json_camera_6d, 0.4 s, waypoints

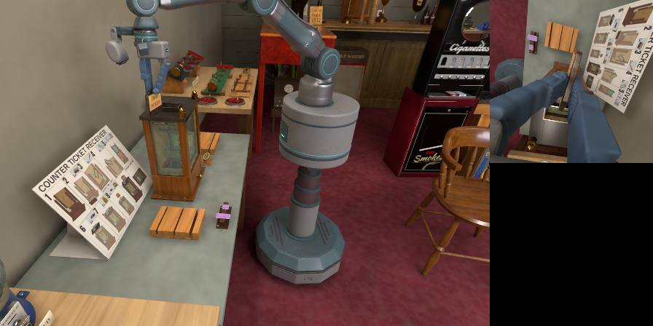R -287 -218 907, -3 91 42, -99 -8 12, 7. Base. Camera 743, 2 -85 -52
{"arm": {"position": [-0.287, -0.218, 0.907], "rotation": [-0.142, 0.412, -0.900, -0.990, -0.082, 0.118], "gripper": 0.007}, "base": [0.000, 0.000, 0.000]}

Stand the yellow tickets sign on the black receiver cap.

{"arm": {"position": [-0.332, -0.315, 1.009], "rotation": [-0.099, 0.566, -0.818, -0.995, -0.079, 0.066], "gripper": 0.000}, "base": [0.000, 0.000, 0.000]}
